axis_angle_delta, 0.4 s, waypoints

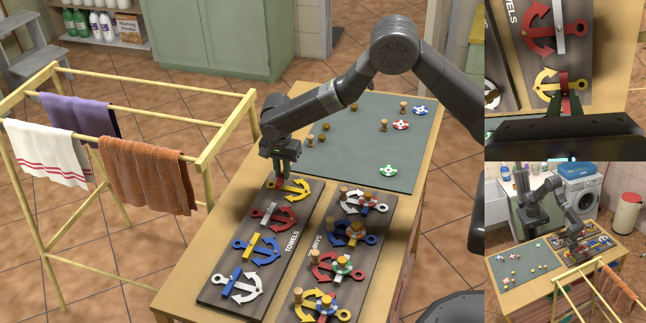R 689 66 82, 0 0 -100, 100 1 0, 15. Base. Camera 199 1127 1109, 39 -67 -64, -90 -41 -12

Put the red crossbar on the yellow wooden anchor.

position: -0.1 -0.1 -1.0; rotation: -0.39 0.92 0.00 0.1; gripper: 0.9
base: 0.0 0.0 0.0
